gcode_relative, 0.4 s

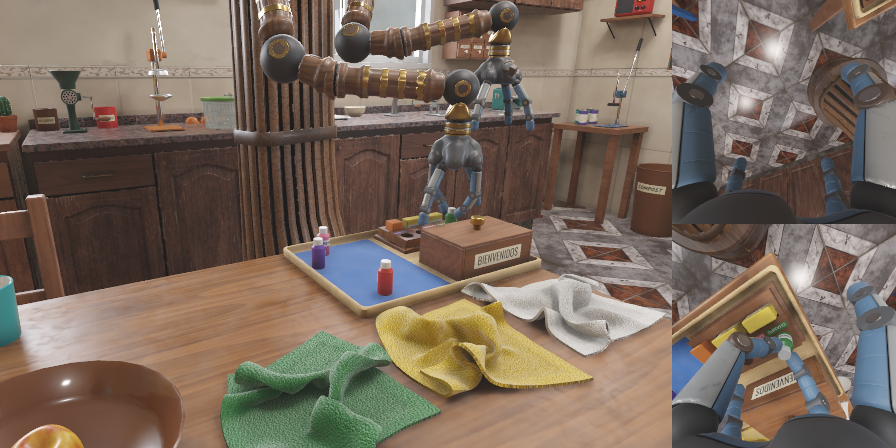R 616 -121 80, 0 0 -100, 100 -5 0, 14, tips 0 -17 177, 116 0 177, 0 17 178, -116 0 177. L 539 222 259, 0 0 -100, 0 -100 0, 195, tips 0 110 179, 110 0 179, 0 -110 179, -110 0 179. Base. Camera 1151 -1104 389, -65 70 -30, 73 68 0

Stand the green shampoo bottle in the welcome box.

T1 G91 G1 X0.4 Y-0.2 Z-2.7 A0.0 B0.0 C0.0 S0.5
T1 M100 (thumb) 0.0 -3.3 1.7
T1 M100 (middle) 0.4 4.3 2.2
